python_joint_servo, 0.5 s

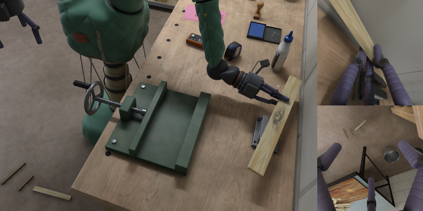R joints -31 38 6 70 -17 78 37, 549 63 301, 0 0 -100, 0 100 0, 102. L joints 61 10 75 47 -156 56 69, 312 823 68, 15 98 -15, 3 15 99, 16. Torso joints 264. Camera 996 627 785, -58 -21 -79, -34 94 0
right.servo_j([-0.546, 0.660, 0.099, 1.220, -0.304, 1.359, 0.640])
right.gripper.move(0.102)
left.servo_j([1.069, 0.167, 1.309, 0.828, -2.730, 0.985, 1.200])
left.gripper.move(0.016)
torso.move(0.264)

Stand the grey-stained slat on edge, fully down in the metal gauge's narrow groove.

left.servo_j([1.023, 0.040, 1.111, 1.026, -2.272, 0.598, 0.851])
left.gripper.move(0.000)
